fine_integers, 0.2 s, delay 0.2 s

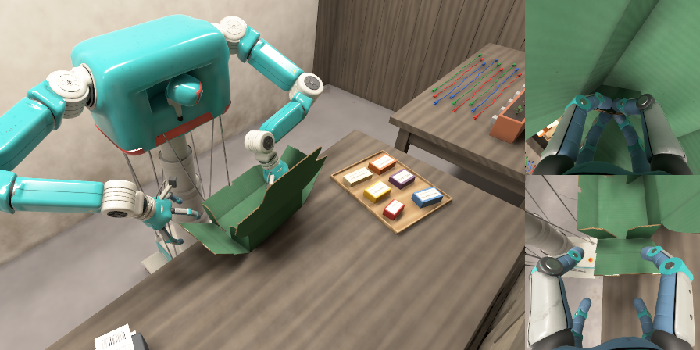R 375 -210 943, -1 57 -82, 73 -55 -40, 97, tips 0 -55 123, 55 0 123, 0 55 123, -55 0 123. L 434 151 843, 33 24 -91, -6 -96 -28, 2, tips 0 8 117, 10 0 119, 0 -7 118, -7 0 119. Base. Camera 992 -466 1676, -55 50 -67, 69 73 -2
37502,-21039,94309,-23470,-10311,-3036,9684,0,-5522,12305,5515,0,12318,0,5502,12329,-5513,0,12326,43352,15074,84310,-28311,1578,-4648,155,0,787,11749,993,0,11940,0,-709,11795,-696,0,11850,0,0,0

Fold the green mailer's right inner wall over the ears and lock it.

37070,-26963,90465,-22666,-9113,-4342,10978,0,-6327,12312,6349,0,12324,0,6339,12336,-6347,0,12333,43004,15391,82680,-28410,1580,-4384,0,0,-1285,9973,-2497,0,8433,0,2471,8552,2491,0,8511,-3,-3,-1
